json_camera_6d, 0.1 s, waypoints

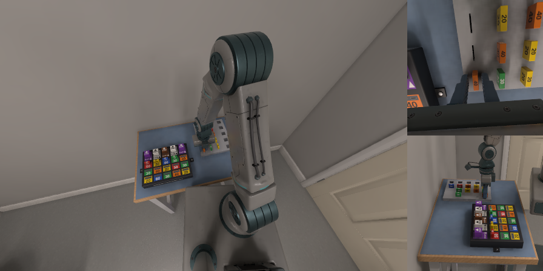R 0 76 780, 0 59 81, 97 -19 14, 23. Camera 710, 0 -59 -81
{"arm": {"position": [0.000, 0.076, 0.780], "rotation": [-0.235, -0.787, 0.571, 0.972, -0.188, 0.141], "gripper": 0.023}}

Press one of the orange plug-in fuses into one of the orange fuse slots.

{"arm": {"position": [0.000, 0.076, 0.779], "rotation": [-0.250, -0.782, 0.570, 0.968, -0.202, 0.148], "gripper": 0.000}}
